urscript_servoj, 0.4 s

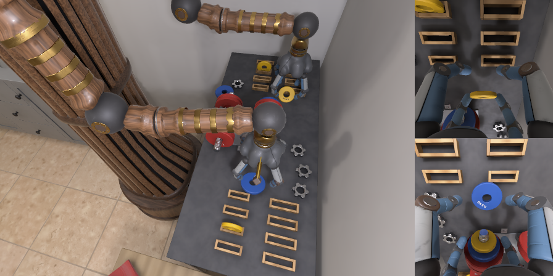R joints 15 8 -24 88 6 -95 -126, 598 -175 882, 0 5 -100, -70 71 4, 135, tips 0 -77 179, 77 0 179, 0 78 179, -78 0 179. L joints 0 17 -2 74 1 -91 -132, 666 222 872, -1 0 -100, 70 71 0, 90, tips 0 52 179, 52 0 179, 1 -57 180, -55 -1 179. Torso joints 628. Base. Camera 583 -547 1621, -21 50 -84, 96 26 -9
servoj([0.2647, 0.1435, -0.4162, 1.5348, 0.1103, -1.6499, -2.1933]) # right
rq_move(78) # right
set_thumb([0.000, -0.077, 0.179]) # right
set_index([0.077, 0.000, 0.179]) # right
set_middle([0.000, 0.078, 0.179]) # right
set_ring([-0.078, 0.000, 0.179]) # right
servoj([-0.0049, 0.2953, -0.0393, 1.2964, 0.0089, -1.5938, -2.3088]) # left
rq_move(138) # left
set_thumb([0.000, 0.052, 0.179]) # left
set_index([0.052, 0.000, 0.179]) # left
set_middle([0.001, -0.057, 0.180]) # left
set_ring([-0.055, -0.001, 0.179]) # left
set_torso([0.628])
set_base([0.000, 0.000, 0.0000])

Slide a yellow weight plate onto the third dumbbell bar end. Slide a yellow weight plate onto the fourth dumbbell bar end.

servoj([0.2654, 0.1419, -0.4159, 1.5373, 0.1101, -1.6510, -2.1941]) # right
servoj([-0.0316, 0.4101, -0.0509, 1.1001, 0.0200, -1.5037, -2.2762]) # left
rq_move(158) # left
set_middle([-0.022, -0.018, 0.162]) # left
set_ring([-0.018, -0.022, 0.163]) # left
